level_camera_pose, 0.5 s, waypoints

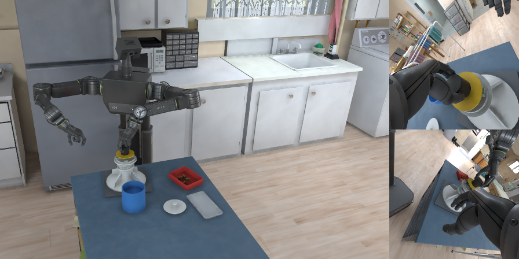R -576 998 1776, 0 100 0, 100 0 5, 44, tips 13 11 105, 20 68 105, 6 68 105, -8 33 56, -18 33 50. L -314 990 1727, -1 100 0, 59 1 81, 36, tips 12 -15 104, 19 -64 105, 5 -63 105, -8 -36 47, -18 -35 43. Base. Camera 1202, 2 45 89, 100 -4 0
R356750694500600500600500505044t500500500i500500500m500500500r500500500l500500500 L421747682499600500559501581036t500500500i500500500m500500500r500500500l500500500 B500500500

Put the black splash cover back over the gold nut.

L422748682500600500559500581038t500501500i500499500m500499500
